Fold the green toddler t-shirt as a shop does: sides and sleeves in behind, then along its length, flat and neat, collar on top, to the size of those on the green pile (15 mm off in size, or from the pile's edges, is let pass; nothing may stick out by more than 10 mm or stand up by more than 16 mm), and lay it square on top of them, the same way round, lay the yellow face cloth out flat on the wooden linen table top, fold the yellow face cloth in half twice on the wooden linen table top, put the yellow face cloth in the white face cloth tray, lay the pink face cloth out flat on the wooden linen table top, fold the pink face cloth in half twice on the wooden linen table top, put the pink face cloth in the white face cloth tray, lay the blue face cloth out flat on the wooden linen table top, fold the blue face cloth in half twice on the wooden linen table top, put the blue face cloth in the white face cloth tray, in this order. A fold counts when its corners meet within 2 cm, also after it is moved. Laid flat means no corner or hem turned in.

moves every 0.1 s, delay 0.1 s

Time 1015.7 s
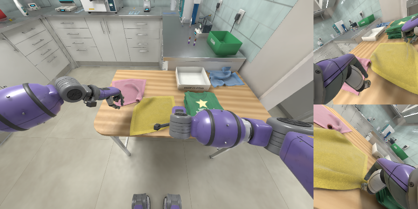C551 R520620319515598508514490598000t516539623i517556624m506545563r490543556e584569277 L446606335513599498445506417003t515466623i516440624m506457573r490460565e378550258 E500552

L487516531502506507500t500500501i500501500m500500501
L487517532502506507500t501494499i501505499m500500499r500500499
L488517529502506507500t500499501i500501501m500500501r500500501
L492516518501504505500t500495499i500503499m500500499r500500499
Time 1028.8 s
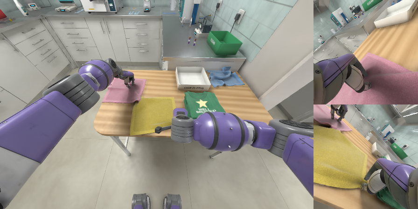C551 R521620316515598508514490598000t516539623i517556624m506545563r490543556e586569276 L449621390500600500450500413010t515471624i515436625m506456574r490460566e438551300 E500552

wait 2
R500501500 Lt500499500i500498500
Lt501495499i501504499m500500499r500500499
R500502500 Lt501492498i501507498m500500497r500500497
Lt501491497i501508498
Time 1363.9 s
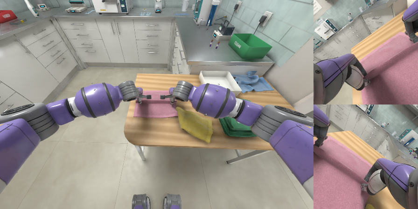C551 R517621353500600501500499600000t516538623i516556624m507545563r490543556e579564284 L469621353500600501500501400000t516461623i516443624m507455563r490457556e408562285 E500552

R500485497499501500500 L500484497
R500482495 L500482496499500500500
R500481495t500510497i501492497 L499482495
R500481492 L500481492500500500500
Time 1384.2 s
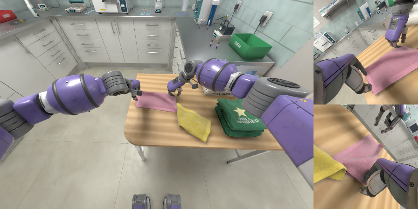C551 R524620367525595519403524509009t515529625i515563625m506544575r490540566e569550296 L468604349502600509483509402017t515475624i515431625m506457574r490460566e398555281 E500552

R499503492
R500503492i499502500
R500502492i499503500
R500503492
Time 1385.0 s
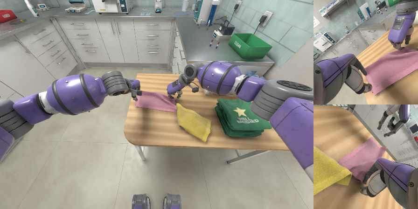C551 R523620362525595519403523509009t515529625i515563625m506544575r490540566e574550294 L468604349502600509483509402017t515475624i515431625m506457574r490460566e398555281 E500552

Ri499505501
hold
R500500500500500500500t500499500i499507501
R501491500499500502500i499508502
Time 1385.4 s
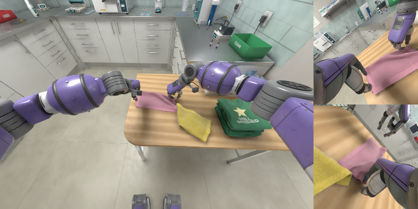C551 R523620362525595519403523509009t515529625i515563625m506544575r490540566e574550294 L468604349502600509483509402017t515475624i515431625m506457574r490460566e398555281 E500552

R502479500497500504500
R505473496495499507500t500496500i499510501
R509476489493499509500t501500500i500498499
R513483476491499511500t500495500i500500499
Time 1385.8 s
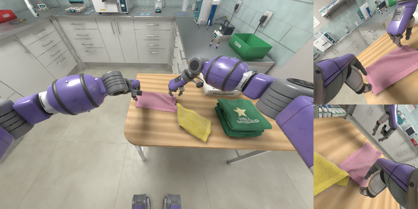C551 R524612360518597515402517508017t515526625i514573627m506544575r490540566e577548293 L468604349502600509483509402017t515475624i515431625m506457574r490460566e398555281 E500552

R514489465491499512500t500499500i501495499
R510497462491498511500t500494500i500503500
R504503466492498508500t500495500i500504500e520503484
R499505479494498504500
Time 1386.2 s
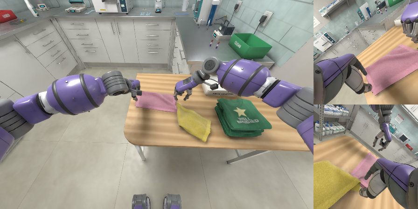C551 R528609346502600503400502504020t515523625i515571626m506544575r490540566e588549286 L468604349502600509482509402017t515475624i515431625m506457574r490460566e397555281 E500552

R499502491
R499501498
hold
hold
hold
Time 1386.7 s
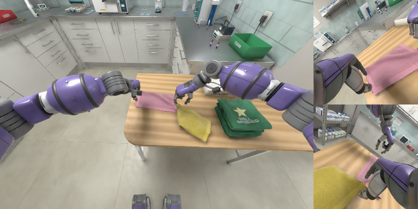C551 R528610342500600499400500503024t515520625i515574626m506544575r490540566e590550284 L468604349502600509483509402017t515475624i515431625m506457574r490460566e398555281 E500552

R500505499
R499511497501499500500t500501500i500499500
R499515496
R499515496500499500500t500502500i500498500
R500514497500498500500t500501500
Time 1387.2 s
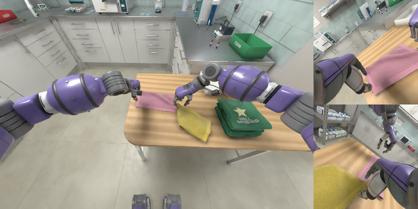C551 R528614341500600500400500502023t515520625i515574626m506544575r490540566e590551283 L468604349502600509483509402017t515475624i515431625m506457574r490460566e398555281 E500552

R499514497t500503500i500497500
R499509498t500504499i500495499m500500499
R498503499t500502500i500497500
R497500500t500502500i500497500
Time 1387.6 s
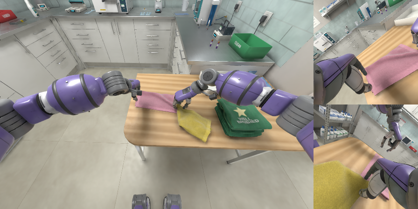C551 R527619340500600500400500501018t515524624i515570625m506543574r490540566e589554283 L468604349502600509483509402017t515475624i515431625m506457574r490460566e398555281 E500552

R497500500t501505499i501494499m500500499r500500499
R497501500t501511498i502489497m500500497r500500497
Rt501511497i502489497
R498500500t500508498m500500497r500500497
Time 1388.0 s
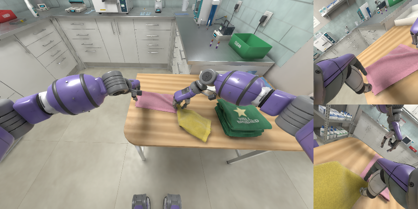C551 R526619340500600500400500501006t516531623i516562624m506543572r490540564e588554283 L468604349502600509483509402017t515475624i515431625m506457574r490460566e398555281 E500552

R497500500i500496499m500500497r500500497
R497500500t500503500i500497500m500500497
R497501500t500503500i500497500m500500497r500500497
R497500500t500504500i500496500m500500497r500501497
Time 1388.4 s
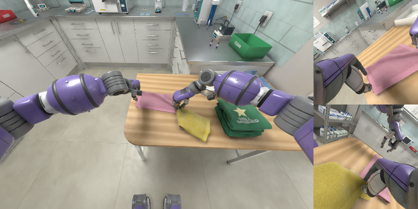C551 R525619340500600500400500501000t516536622i517557623m507544568r490540561e588554283 L468604349502600509483509402017t515475624i515431625m506457574r490460566e398555281 E500552

R497500500t500505499i500495499m500500497
R498500500t500506499i500495499m500500497r500501498
R498500500i500494498m500501498r500501498
Rt500506498i501494498m500501498
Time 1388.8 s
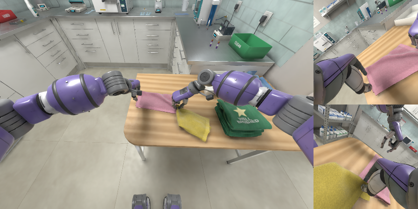C551 R524619340500600500400500501000t516536623i516556624m507544564r490541558e587554284 L468604349502600509483509402017t515475624i515431625m506457574r490460566e398555281 E500552

R498500500t500507498r500501499
Ri501494498m500501499r500501499
hold
hold
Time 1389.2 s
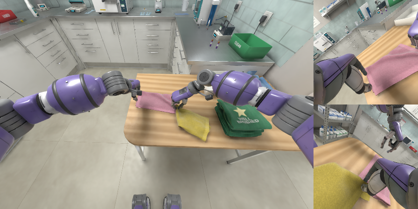C551 R523619340500600500400500501000t515537623i516556624m507545563r490542556e587554284 L468604349502600509483509402017t515475624i515431625m506457574r490460566e398555281 E500552

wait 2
R500497501i501493498
R500493502501500501500
R500489503t501507498
R500488504501500500500t501508498
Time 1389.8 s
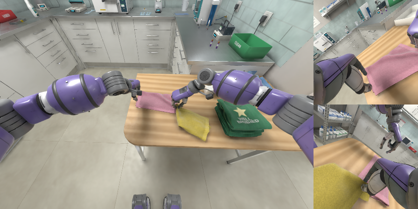C551 R524617341500600501400500501000t515536623i516555624m507545563r490543556e588554284 L468604349502600509483509402017t515475624i515431625m506457574r490460566e398555281 E500552

R499486505501500500500
R499485506502500500500i501493498
R499485507
R499485508502500500500
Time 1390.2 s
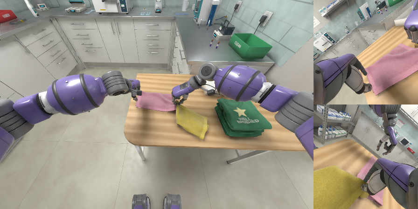C551 R523612343500600503400500501000t515537623i516555624m507545563r490543556e588552284 L468604349502600509483509402017t515475624i515431625m506457574r490460566e398555281 E500552

R498485509502501500500t501509497i502492497e498490506
R497485510502501500500
R497484512502501500500i501492497
R496485513503501500500
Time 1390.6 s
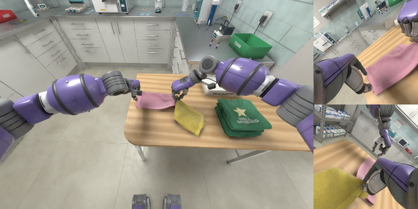C551 R522605347500600505400500501000t516537623i517555624m507545563r490543556e587548286 L468604349502600509483509402017t515475624i515431625m506457574r490460566e398555281 E500552

R496485514503501500500
R495487514503501500500
R496488514503502500500
R496489514503502500500
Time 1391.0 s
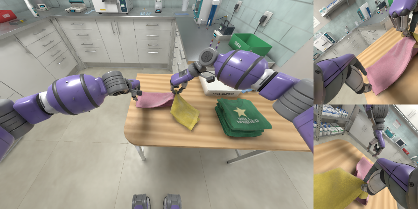C551 R521600353500600510400500503000t515537623i516555624m507545563r490543556e585546289 L468604349502600509483509402017t515475624i515431625m506457574r490460566e398555281 E500552

R496490514503501500500
R496491515503501500500
R496491515503501500500
R496493514502502499500
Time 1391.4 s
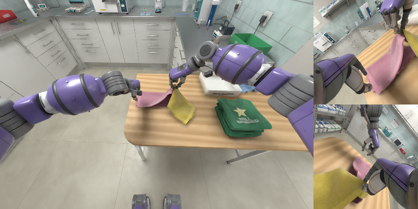C551 R519595359500599513400499505000t515537623i516555624m507545563r490543556e582545291 L468604349502600509483509402017t515475624i515431625m506457574r490460566e398555281 E500552

R497494513502502499500
R497495511502501500500
R497496510502501500500
R497497509502501500500
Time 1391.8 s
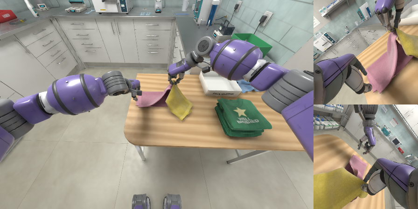C551 R518593364501599516400500507000t515537623i516555624m507545563r490543556e578543294 L468604349502600509483509402017t515475624i515431625m506457574r490460566e398555281 E500552

hold
hold
hold
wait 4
L504499492500501499500
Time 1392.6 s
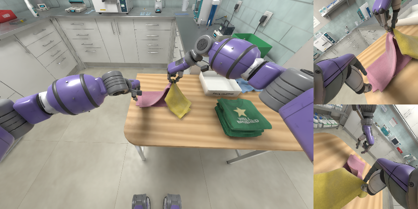C551 R517593366501598517400500508000t515537623i516555624m507545563r490543556e576543295 L468604349502600509483509402017t515475624i515431625m506457574r490460566e398555281 E500552

L509497483501503499500
L513496477502504499500t501495499i501504499m500500499
L515496475503505500500t500499500i500501500m500499500
L518497473503506500500t500497500i500502500
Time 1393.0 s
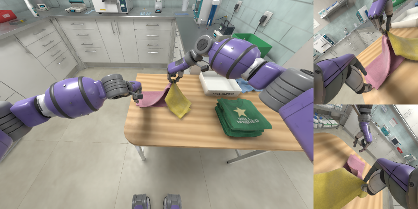C551 R517593366501598517400500508000t515537623i516555624m507545563r490543556e576543295 L472602342503599510479511403014t515473624i516432625m506457574r490460566e396556279 E500552

L521498472503506499500t500494499i500505499m500500498r500500498
L524498474504506499500t500501500i500499500m500501500r500500501
L527498476504507499500t500497499i500503499m500500499r500500499e508507503
L530498480504508499500t500503501i499499501m500500501r500500501e512506507
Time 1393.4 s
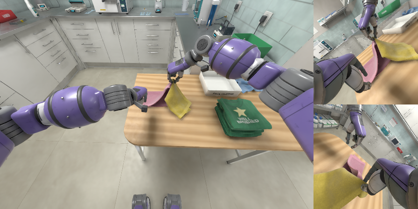C551 R517593366501598517400500508000t515537623i516555624m507545563r490543556e576543295 L479602333505599515472515405009t515470624i516435624m506457573r490460565e397559278 E500552

L532499485504508498500t500499500i500501500e515508508
L537501490504509498500t501494499i501504499m500500499r500500499e520511510
L542501494504510497500t500499500i500500501m500500501r500500501e525511512
L545503498504510497500t500497500i500503500m500500499r500500499e529511513
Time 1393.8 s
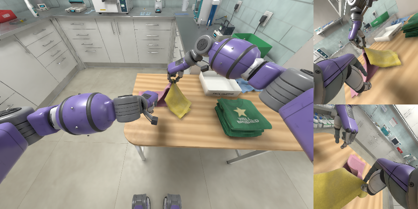C551 R517592366501598517400500508000t515537623i516555624m507545563r490543556e577543295 L495601326510597520460523411007t515468623i516436624m506457573r490460565e406563283 E500552

L547504502504510497500t499504501i499498501m500500501r500500501e532510513
L548505504504510497500t500503501i499500500e533509511
L545506506505510497500e532507510
L539508507505509497500t500501500
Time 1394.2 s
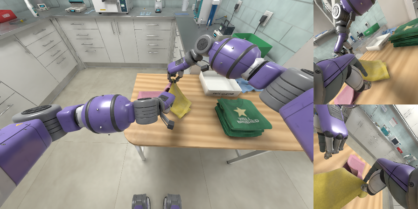C551 R517592366501598518400500508000t515537623i516555624m507545563r490543556e576543295 L512602327516596523450528418009t515470624i515435625m506457574r490460566e416566287 E500552

L532509508504509498500i500501500
L523509508503508498500
L516512508503506498500
L509518507502504498500
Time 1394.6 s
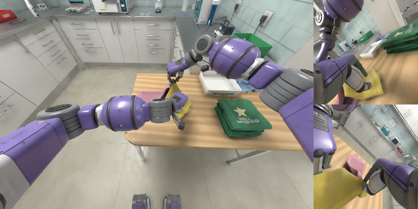C551 R517592366501598517400500508000t515537623i516555624m507545563r490543556e576543295 L526606330522594526441534427010t515471624i515435625m506457574r490460566e426568289 E500552

L506523506501503498500
L504524506501502499500
L503522505501502499500e504507496
L501514503
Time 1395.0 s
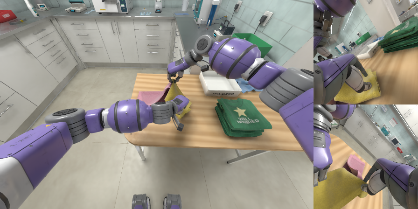C551 R517592366501598517400500508000t515537623i516555624m507545563r490543556e577543295 L529615333525593527438537431010t515471624i515436625m506457574r490460566e429573287 E500552

L500505501
hold
hold
hold
hold
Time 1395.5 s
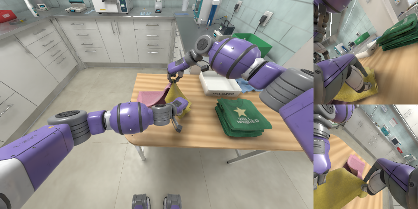C551 R517592366501598517400500508000t515537623i516555624m507545563r490543556e576543295 L529618333526593527438537431010t515471624i515436625m506457574r490460566e428573287 E500552

L500501500
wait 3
L501501500
hold
L504501500
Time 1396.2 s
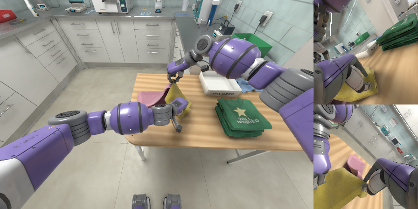C551 R517592366501598517400500508000t515537623i516555624m507545563r490543556e576543295 L529618333526593527438537431010t515471624i515436625m506457574r490460566e429573287 E500552

L509500500
L515499500
L516499500t500499500
L517499499
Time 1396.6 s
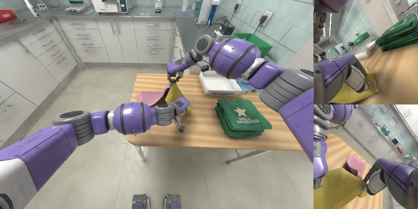C551 R517592366501598517400500508000t515537623i516555624m507545563r490543556e577543295 L533618333526593527438537431010t515471624i515436625m506457574r490460566e432574287 E500552

L516499499
L517498499
L516498499
L517500500
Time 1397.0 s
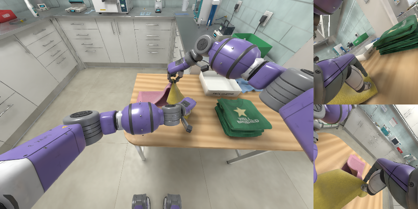C551 R517592366501598517400500508000t515537623i516555624m507545563r490543556e577543295 L540617333526593527438537431009t515470624i515436625m506457574r490460566e438574288 E500552

L516500503t500501500
L516499504
L515497505
L515498505
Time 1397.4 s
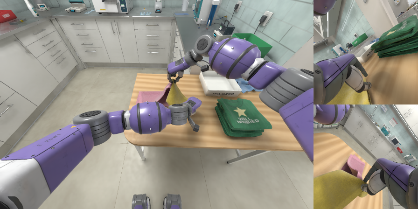C551 R517592366501598517400500508000t515537623i516555624m507545563r490543556e576543295 L547617334526593527438537431010t515471624i515436625m506457574r490460566e447574288 E500552

L516498505
L516498505
L516498505
L512498504
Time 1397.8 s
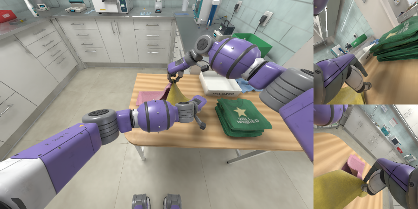C551 R517592366501598517400500508000t515537623i516555624m507545563r490543556e576543295 L554616336525593527438537431010t515471624i515436625m506457574r490460566e454573289 E500552

hold
hold
L500500500
hold
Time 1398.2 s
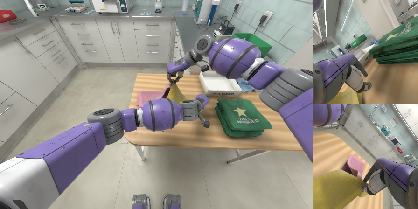C551 R517592366501598517400500508000t515537623i516555624m507545563r490543556e577543295 L556616337526593527438537431010t515471624i515436625m506457574r490460566e455573289 E500552

L494498498
L483494494
L473491492
L469491491501500501500e467498502
L472494494
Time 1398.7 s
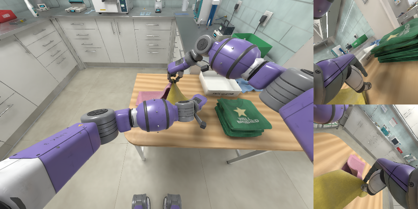C551 R517592366501598517400500508000t515537623i516555624m507545563r490543556e577543295 L548613335526593528438538431010t515471624i515436625m506457574r490460566e445573289 E500552

L476499498
L478504500
L479505501
L484507501
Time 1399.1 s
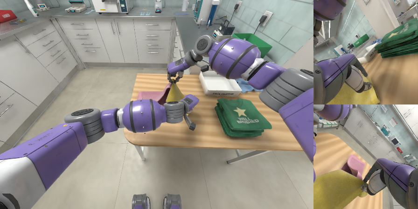C551 R517593366501598517400500508000t515537623i516555624m507545563r490543556e576543295 L539613334525593528438538432010t515471624i515436625m506457574r490460566e438573288 E500552

L491510501
L497513500
L500513500
L505510500
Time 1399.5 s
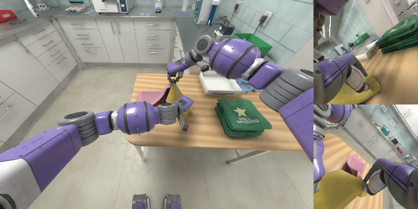C551 R517593366501598517400500508000t515537623i516555624m507545563r490543556e576543295 L535617334525593528438538432010t515471624i515436625m506457574r490460566e434575287 E500552

L513505500e513501501
L520502499e519500503
L523501499e522500502
L523501499e522501501
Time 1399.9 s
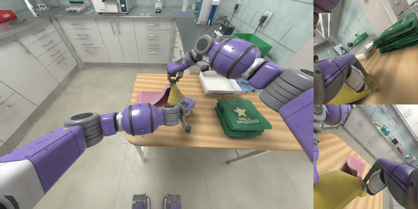C551 R517593366501598517400500508000t515537623i516555624m507545563r490543556e577543295 L541619334525593528437538432009t514470624i515436625m506457574r490460566e441576287 E500552

L523500499t502501501
L522501501
L519501504
L517501507t502502501
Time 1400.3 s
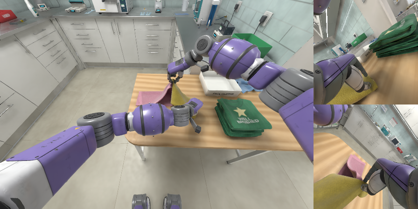C551 R517593366501598517400500508000t515537623i516555624m507545563r490543556e576543295 L549619334525593528437537432009t514470624i515436625m506457574r490460566e448576287 E500552

L516500509
L516500509
L516501509t502502500
L513501507
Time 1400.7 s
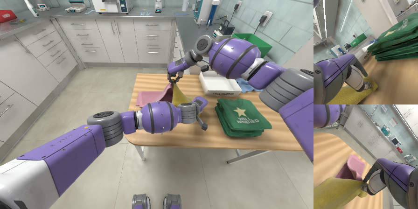C551 R517593366501598517400500508000t515537623i516555624m507545563r490543556e577543295 L555619337525593528437537431009t514470625i515436625m506457574r490460566e455575287 E500552

L507501503
Lt503502500
L500501500
hold
R501502500 L501501498
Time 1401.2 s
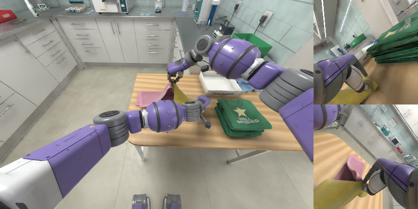C551 R517593366501598517400500508000t515537623i516555624m507545563r490543556e577543295 L559619338525593528437537432010t515471624i515436625m506457574r490460566e460574287 E500552

R503507500499499500500 L503501494500500499500
R505512499498499500500 L505501491
R506513498498499500500 L506501490t503502501e502502498
R506513498498499500500 L506501490e503501498
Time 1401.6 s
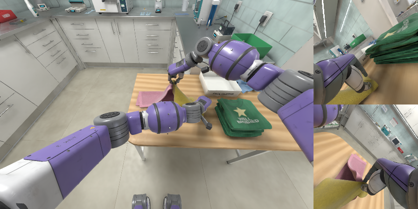C551 R519595366501599516400500507000t515537623i516555624m507545563r490543556e576544295 L560619337525593528438538432009t515470624i515436625m506457574r490460566e460575287 E500552

R506513498498499500500 L505501490499500499500e502502497
R505513497498499500500 L504501488e501504496
R505514494498499500500 L503502485t502503501e500506496
R505515492497498500500 L503501483
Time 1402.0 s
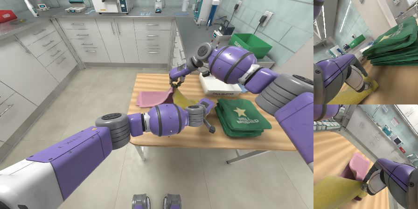C551 R521601364501599513400500505000t515537623i516555624m507545563r490543556e576547294 L562619333526593528438538431009t516470624i515436625m506457574r490460566e461575286 E500552

R505515491497498500500 L502501483t502504501
R505515492497498500500e501503498 L502501483
R505516492496499500500 L502502482
R505514492496499500500 L502501483t501505501
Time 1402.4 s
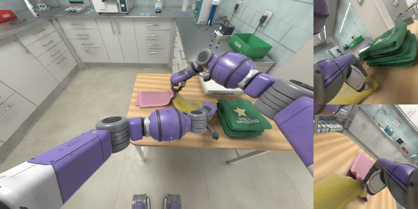C551 R523607361500600510400500503000t515537623i516555624m507545563r490543556e577549293 L563619326526593527438538431009t516470624i515436625m506457574r490460566e460578284 E500552

R504513491496499500500 L501501484
R504511492497499500500 L500501485
R504511492497499500500 L500501485
R504512492497499500500 L500501485
